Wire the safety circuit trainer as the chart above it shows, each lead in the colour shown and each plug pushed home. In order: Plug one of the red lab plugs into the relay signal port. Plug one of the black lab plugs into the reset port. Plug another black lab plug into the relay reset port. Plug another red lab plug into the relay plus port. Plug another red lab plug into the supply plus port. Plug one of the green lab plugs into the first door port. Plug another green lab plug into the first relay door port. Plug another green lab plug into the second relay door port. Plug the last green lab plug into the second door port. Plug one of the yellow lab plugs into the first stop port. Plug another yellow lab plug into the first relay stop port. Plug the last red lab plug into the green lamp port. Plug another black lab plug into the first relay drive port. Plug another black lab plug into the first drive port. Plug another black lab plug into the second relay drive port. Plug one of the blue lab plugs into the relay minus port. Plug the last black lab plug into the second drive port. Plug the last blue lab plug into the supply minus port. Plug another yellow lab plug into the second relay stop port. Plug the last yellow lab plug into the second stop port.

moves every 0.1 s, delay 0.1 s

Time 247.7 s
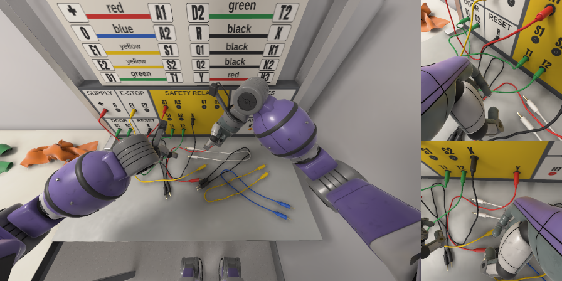C552 R498596313439559448516574565011t517529607i517565607m507543574r490540566e577580278 L468613315543584532583476450011t518472607i518434608m506457574r490460566e406587252 E500552

R512489501476519510500e517495495 L532523487510511510500
R511491500478518510500 L528523489509510509500
R509493500481515510500 L523526490507508506500e513511496
R506494500487510508500 L517525493505505504500e510508496
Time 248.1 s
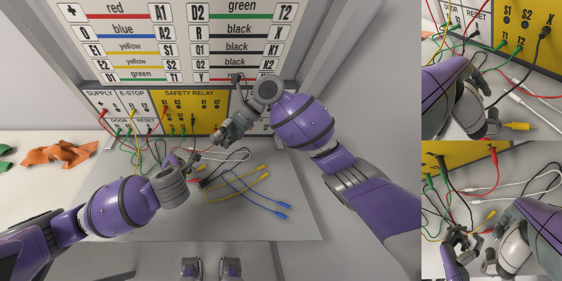C552 R502591313420534451518592535011t517529607i517565607m507543574r490540566e582579276 L479622310536585537578494437011t518472607i518434608m506457574r490460566e412592251 E500552

R503497500493505504500 L509517496
hold
hold
hold
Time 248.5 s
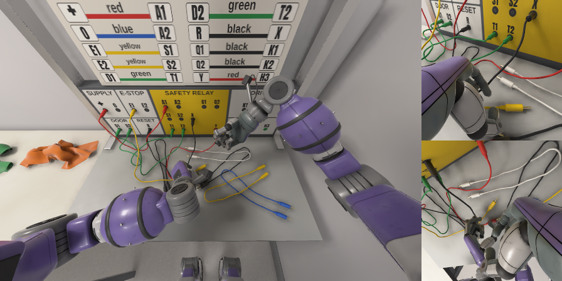C552 R503588313413522455514597521011t517529607i517565607m507543574r490540566e583581273 L484629308535585539575500434011t518472607i518434608m506457574r490460566e415594250 E500552

hold
L502502503500507500500
L504504506500513500500
L505506508500516500500
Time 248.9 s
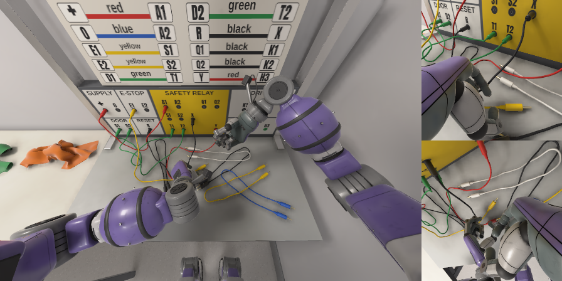C552 R503589313414522455514597521011t517529607i517565607m507543574r490540566e583581273 L485629309537585537570500429011t518472607i518434608m506457574r490460566e413592250 E500552

L507508510500517500500
L508511511500514499500e492490509
L509514511500511499500
L507515509
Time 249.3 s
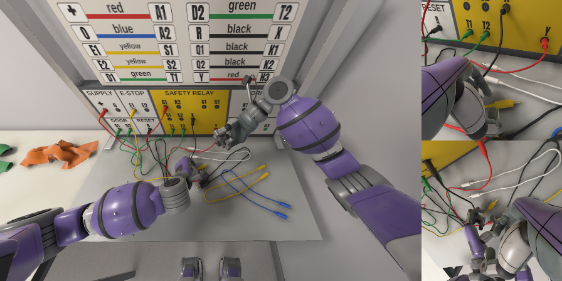C552 R503589313414522455514597521011t517529607i517565607m507543574r490540566e583581273 L488633312544585529555500416011t518472607i518434608m506457574r490460566e409589252 E500552

L504515505
L501509501
L500503500
hold
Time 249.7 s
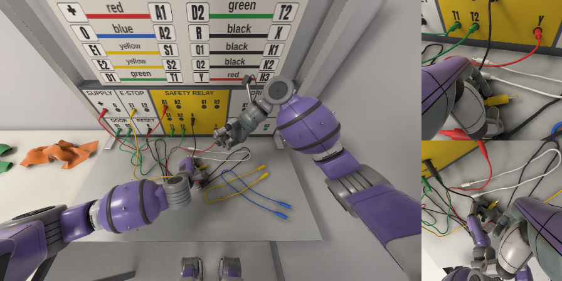C552 R503588313414522455514597521011t517529607i517565607m507543574r490540566e583581273 L490638315546585527550500414011t518471607i518434608m506457574r490460566e411590253 E500552

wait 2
Lt499495500i500505500
hold
Lt500496500i501505500
Li501505500
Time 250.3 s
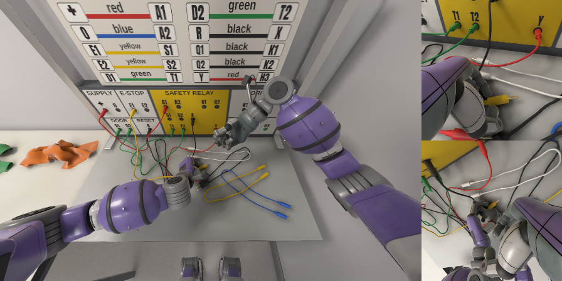C552 R503589313414522455514597521011t517529607i517565607m507543574r490540566e583581273 L490638315546585527550500414006t518468606i518438608m506457574r490460566e411590253 E500552

Lt500499500i501505500
Lt500498500i499500500
Lt500494497i501507496m500500499r500500499
Lt501486492i503514491m500500497r500500497
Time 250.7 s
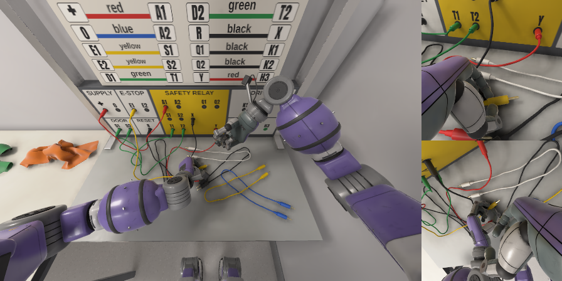C552 R503589313414522455514597521011t517529607i517565607m507543574r490540566e583581273 L490638315546585527550500414002t518466607i518441608m506457574r490460566e411590253 E500552

Lt502481488i504519487
Lt501485492i503515492m500500497r500500497
Lt501487493i503513493m500500497r500500497
Lm500500497
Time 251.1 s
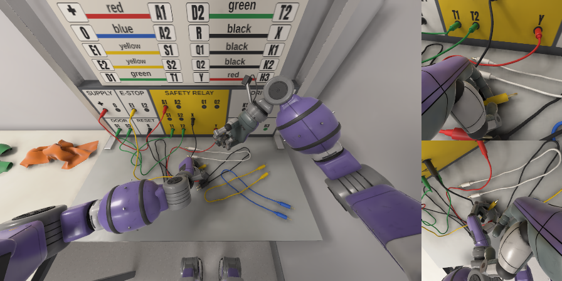C552 R503588313414522455514597521011t517529607i517565607m507543574r490540566e583581273 L490638315546585527550500414000t518465606i519443607m507457570r490460562e411590253 E500552

Lt501485491i503516491m500500497r500500497
Lt502483490i504517490m500500497
Lt502481488i504519488m500500497r500499497
L500493500m500500497
